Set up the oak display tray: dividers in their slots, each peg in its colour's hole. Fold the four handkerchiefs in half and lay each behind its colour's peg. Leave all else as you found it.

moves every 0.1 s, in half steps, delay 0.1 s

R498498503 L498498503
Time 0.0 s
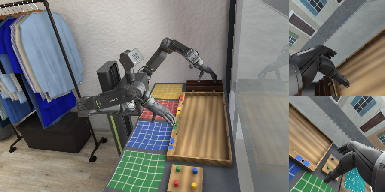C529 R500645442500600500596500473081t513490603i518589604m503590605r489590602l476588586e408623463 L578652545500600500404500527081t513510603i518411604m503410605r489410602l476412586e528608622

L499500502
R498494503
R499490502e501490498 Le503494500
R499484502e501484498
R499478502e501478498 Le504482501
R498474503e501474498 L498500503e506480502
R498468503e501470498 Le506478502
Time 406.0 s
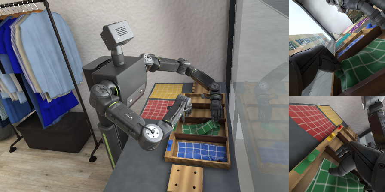C529 R532686499500600500527500596044t512511604i518567605m504568605r489568603l477570592e483645418 L573687489487588455524547585000t511467605i515458605m502461606r489462603l477460591e544638585

L495490521485500504500
L494492518485500504500
L496494512
hold
hold
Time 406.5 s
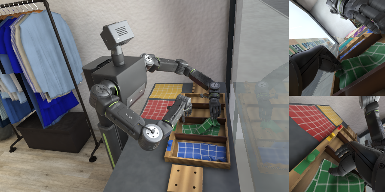C529 R532686499500600500527500596044t512511604i518567605m504568605r489568603l477570592e483645418 L572686492485584447523555581000t511467605i515458605m502461606r489462603l477460591e542639588

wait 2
R500496493500506500500t500503500i500499500m500499500r500498500l500499500
R504492484500512500500t501508500i499496500m500498500r500497500l500497500
R508488476500520500500t500501500i500499500m499500500 L497498500
R509488470500522500500t500505500i500497500m500498500r500496500l500496500
R512488467500526500500t499500500l500499500
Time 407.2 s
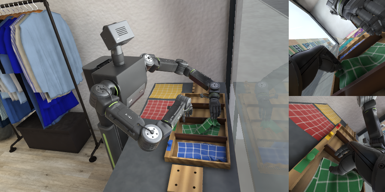C529 R533685497500600500534500594038t513515604i518565605m503567605r489566603l477567592e482644416 L572686492485584447523555581000t511467605i515458605m502461606r489462603l477460591e542639588

R516488465500528500500t500501500i500499500m500499500r500496500l500496500 L496498502
R519488464500530500500t501506499i500496499m500498500
R521488464498532499500t500504500i500495500m500495500r500496499l500497500
R525488462498534499500l500497500 L496500502
R527490463500536497500t500502500i500496500m500495500r500496500l500496500
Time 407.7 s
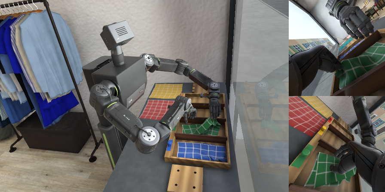C529 R537683490499600500552500586028t513520604i518560605m503562605r489560602l477562592e479643412 L572686493485584447523555581000t511467605i515458605m502461606r489462603l477460591e542639588

R530492462501538498500t500503500i500496500m500495500l500496500 L496500502
R534494463501538498500i500495500m500495500r500495500l500495500 L496498502
R537494465500540500500t500503500m500495500e501494498 L496498502
R541496468500540500500t500503500i500495500m500495500r500495500l500495500 L496498502
R545498471498542499500t500503500i500497500m500496500 L496500505
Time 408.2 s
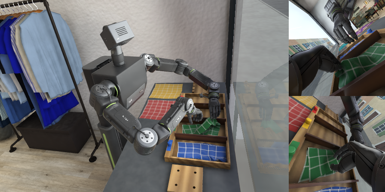C529 R544681483500600500572500569018t513524604i518554605m503555605r489554602l476556592e478643411 L572686493485584447523555581000t511467605i515458605m502461606r489462603l477460591e542639588

R551502470498542499500t500503500i500496500m500495500r500496500l500496500
R555504471498542499500t500503500 L495500504
R559506469501542498500t500504500i500496500m500496500r500496500l500496500 L495500504
R560508472501542498500t500504500m500497500 L495498504
R556512474498542499500t500504500i500495500m500495500r500496500l501496500 L495498504
